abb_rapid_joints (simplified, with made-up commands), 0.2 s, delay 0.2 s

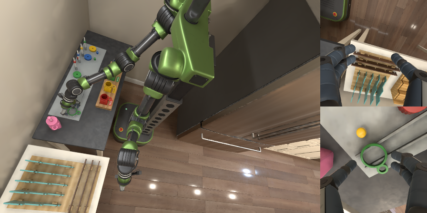R joints -45 39 44 17 -46 153, 535 262 891, -1 -1 -100, -44 -90 2, 67, tips 0 -43 145, 12 42 147, -12 42 146. L joints 81 5 129 -14 -96 -165, 117 632 1091, 0 0 -100, -22 97 0, 70, tips 0 44 146, 12 -43 147, -12 -43 147. Torso joints 728. Base. Camera 213 655 2012, -24 -46 -85, -94 -13 33
T_ROB_R: MoveAbsJ [-44.8,38.5,43.6,16.8,-45.7,153.2], v10, fine, tool0;
T_ROB_R: g_MoveTo 67.4;
T_ROB_R: Set_thumb [0.0,-42.8,145.1];
T_ROB_R: Set_index [11.5,41.6,146.5];
T_ROB_R: Set_middle [-11.5,41.8,146.5];
T_ROB_L: MoveAbsJ [81.5,5.5,129.5,-13.7,-96.4,-164.9], v10, fine, tool0;
T_ROB_L: g_MoveTo 69.7;
T_ROB_L: Set_thumb [0.0,43.9,145.7];
T_ROB_L: Set_index [11.5,-42.9,146.6];
T_ROB_L: Set_middle [-11.5,-42.9,146.6];
Set_torso [728.3];
Set_base [0.0,0.0,0.0];

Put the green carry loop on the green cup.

T_ROB_R: MoveAbsJ [-44.7,40.6,35.5,18.7,-40.0,150.5], v200, fine, tool0;
T_ROB_R: g_MoveTo 68.0;
T_ROB_R: Set_thumb [0.0,-42.7,145.1];
T_ROB_R: Set_index [11.5,41.5,146.5];
T_ROB_R: Set_middle [-11.5,41.3,146.5];
T_ROB_L: g_MoveTo 70.1;
T_ROB_L: Set_thumb [0.0,44.1,145.9];
T_ROB_L: Set_index [11.5,-43.3,146.6];
T_ROB_L: Set_middle [-11.5,-43.3,146.6];
Set_base [-0.1,0.1,0.0];
